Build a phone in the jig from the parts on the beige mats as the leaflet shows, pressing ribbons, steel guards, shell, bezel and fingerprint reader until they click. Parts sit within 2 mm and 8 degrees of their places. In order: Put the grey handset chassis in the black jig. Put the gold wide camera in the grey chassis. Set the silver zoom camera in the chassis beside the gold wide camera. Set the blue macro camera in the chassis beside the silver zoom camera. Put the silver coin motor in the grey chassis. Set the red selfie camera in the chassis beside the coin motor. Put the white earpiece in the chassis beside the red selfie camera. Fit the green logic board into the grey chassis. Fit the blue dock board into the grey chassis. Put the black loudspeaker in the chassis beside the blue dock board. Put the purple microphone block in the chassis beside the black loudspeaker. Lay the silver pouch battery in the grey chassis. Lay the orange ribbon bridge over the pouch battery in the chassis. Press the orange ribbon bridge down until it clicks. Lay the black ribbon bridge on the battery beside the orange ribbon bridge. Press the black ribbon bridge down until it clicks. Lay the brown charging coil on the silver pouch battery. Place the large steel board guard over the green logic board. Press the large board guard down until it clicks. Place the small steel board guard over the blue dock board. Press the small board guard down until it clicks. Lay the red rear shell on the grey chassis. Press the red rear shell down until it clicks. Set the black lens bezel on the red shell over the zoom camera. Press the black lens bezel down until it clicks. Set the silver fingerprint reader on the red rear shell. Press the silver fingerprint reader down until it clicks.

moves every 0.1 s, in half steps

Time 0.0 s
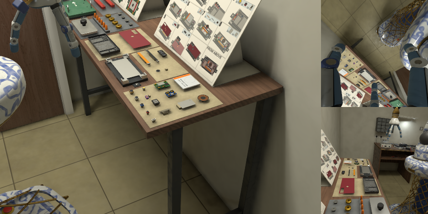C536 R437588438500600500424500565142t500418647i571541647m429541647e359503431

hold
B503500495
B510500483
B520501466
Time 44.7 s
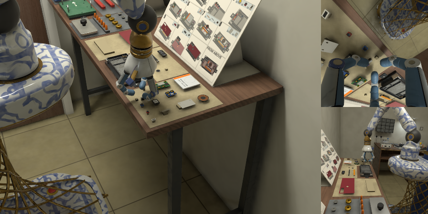C536 R481650474489599513433483572030t500477633i520511632m480512632e447519456

hold
R497498501502500501500
R500500500
hold
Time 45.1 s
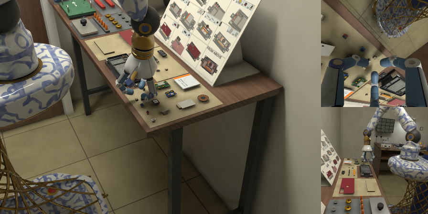C536 R481650474487598515435480573030t500477633i520511632m480512632e447520455

hold
R500502500
R500508500
R500510500
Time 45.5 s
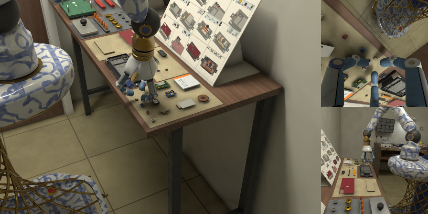C536 R481652474487598515435480573030t500477633i520511632m480512632e448521455

R498512499
R498510499
R500508500
R500506500
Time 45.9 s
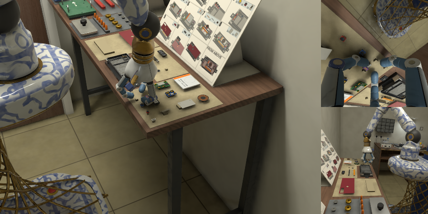C536 R481653474487598515435480573030t500477633i520511632m480512632e449522454

hold
R498500499499502502500
hold
R500500500500500500500
hold
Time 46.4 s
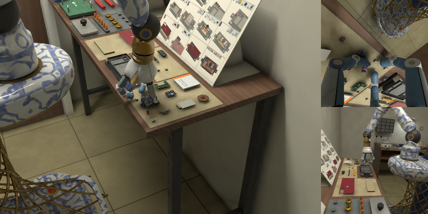C536 R481654474487598515435480573030t500477633i520511632m480512632e449522455

R498500504
R497498507
R495498511
R495500511
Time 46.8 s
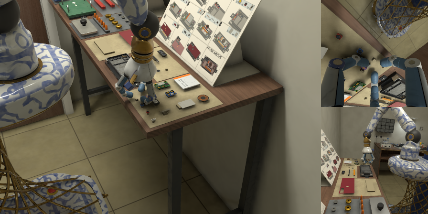C536 R480654476487598515435480573030t500477633i520511632m480512632e449522455

R495500511
R495500511
R495500511
R495500511
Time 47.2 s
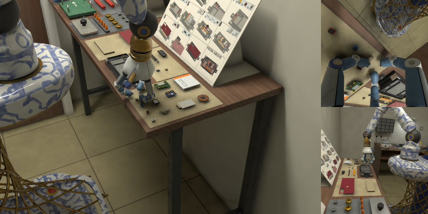C536 R479654478487598515435480573030t500477633i520511632m480512632e449522456

hold
hold
hold
R500496500497516497500t500505500i496498500m503498500
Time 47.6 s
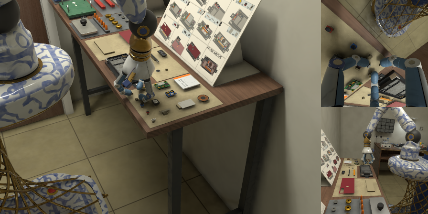C536 R479654478487598515436480574029t500477633i520511632m480512632e449521457

R500492500493530495500m504497500
R501490498492536494500t500505500i496498500
R503488497490536493500t500504500i496498500m504497500
R506488496489536495500t500503500i496498500m504498500
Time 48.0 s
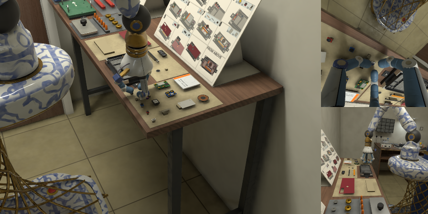C536 R480652478495599511457488589018t500484633i515508633m485508632e446518462

R509488495489536495500t500500499i497499499m503499499
R509492493488536497500t500501500i498499500m502499500
R509496495488536497500t500501499i498499499m502499499
R508498497488536497500t500503498i496497497m504497497
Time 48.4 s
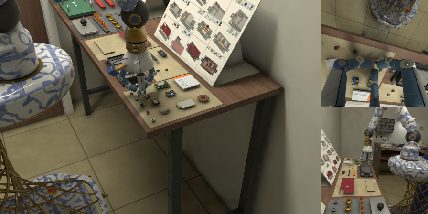C536 R482650476499600504482496598012t500485632i512507632m488507632e444516469

R504498500490534498500t500501500i499499500m501500500
R503498499494522500500t500502500i498498499m502499499
R500500500t500499502i502501502m498501502
Rt500499501
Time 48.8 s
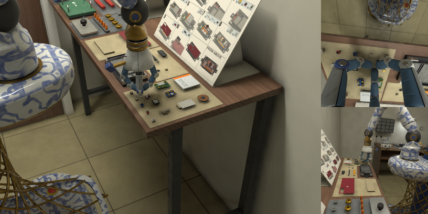C536 R482650476500600500495500600010t500486632i511506632m489507632e444515474

hold
R500500500500502500500
R500498500500514500500
R500496500500530500500
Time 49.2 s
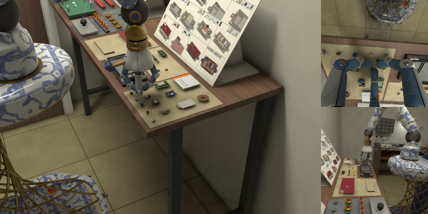C536 R482650476500600500502500600012t500486633i512507632m488507632e444515475

R497492501498538499500
R497490503498538499500
R495494507500538500500
R496500509500538500500
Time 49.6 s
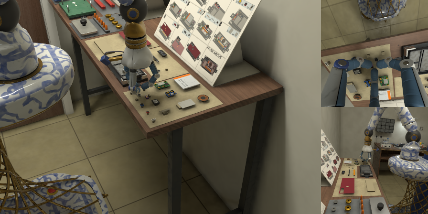C536 R481649477500600499530501595012t500486633i512507632m488507632e442514478

R497506507500538500500
R496510505500538500500
R497510501500538500500
R500506500500536500500
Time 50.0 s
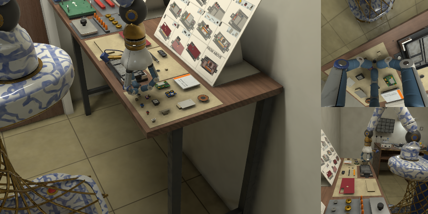C536 R481650478500600499555501584012t500486633i512507632m488507632e443515481

R500502500500522500500
hold
hold
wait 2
R500506500
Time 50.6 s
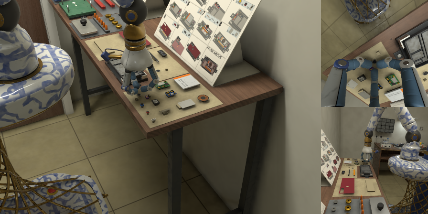C536 R481651478500600499560501580012t500486633i512507632m488507632e444516482

R500512500500502500500
R500514500500504500500
R500512500500504500500
R500510500500504500500
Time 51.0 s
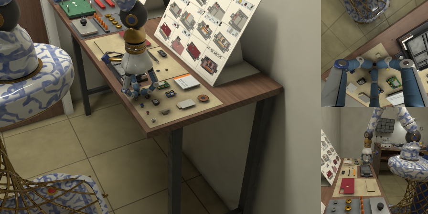C536 R481654478500600499562501579012t500486633i512507632m488507632e446517482

R500508500
hold
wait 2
Rt500505500i496498500m504498500
hold
